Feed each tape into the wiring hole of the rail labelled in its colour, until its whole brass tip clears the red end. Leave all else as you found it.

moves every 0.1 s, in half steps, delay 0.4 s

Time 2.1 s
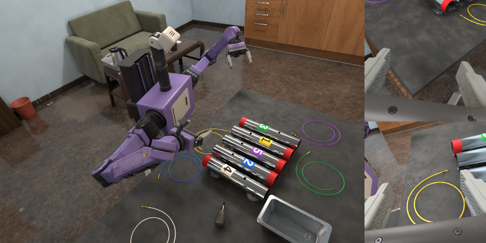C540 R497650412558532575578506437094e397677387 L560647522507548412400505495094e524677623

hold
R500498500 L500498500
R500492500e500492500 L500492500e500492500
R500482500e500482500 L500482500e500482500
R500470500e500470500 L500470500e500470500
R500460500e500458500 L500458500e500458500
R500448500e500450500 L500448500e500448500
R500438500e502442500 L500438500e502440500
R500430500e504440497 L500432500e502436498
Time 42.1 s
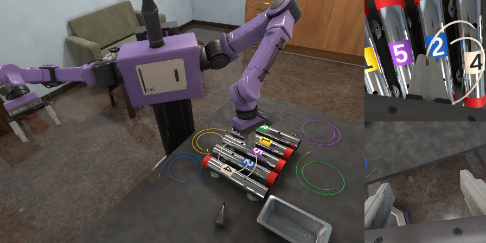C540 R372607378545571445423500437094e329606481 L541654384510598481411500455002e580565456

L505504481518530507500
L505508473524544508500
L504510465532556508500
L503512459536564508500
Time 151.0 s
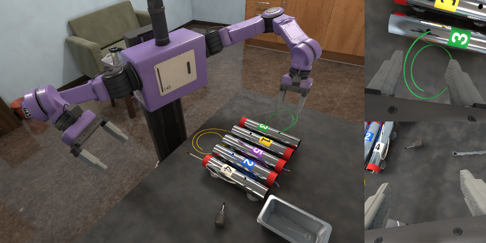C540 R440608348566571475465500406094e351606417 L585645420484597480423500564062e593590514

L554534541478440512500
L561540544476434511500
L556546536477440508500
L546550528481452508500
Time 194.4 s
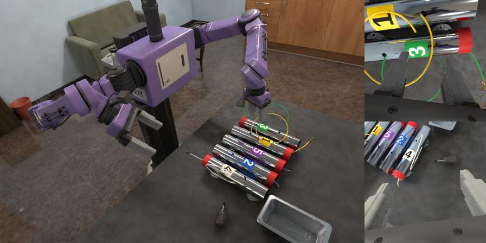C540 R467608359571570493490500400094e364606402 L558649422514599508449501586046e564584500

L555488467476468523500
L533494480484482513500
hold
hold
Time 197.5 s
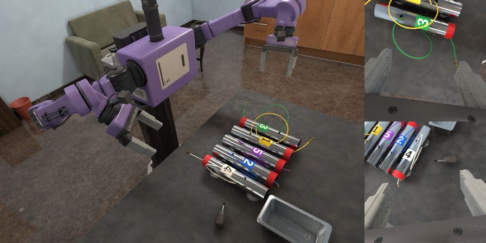C540 R467608359571571493490500400094e364606402 L574613438484597479420500560090e572580531

hold
hold
hold
hold
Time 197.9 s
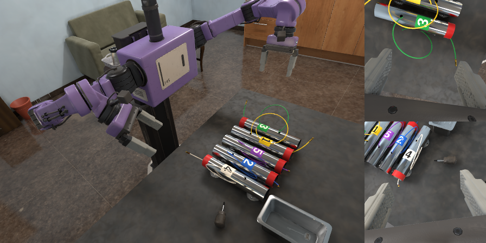C540 R467608359571571493490500400094e364606402 L574613438484597479420500560090e572580530

done
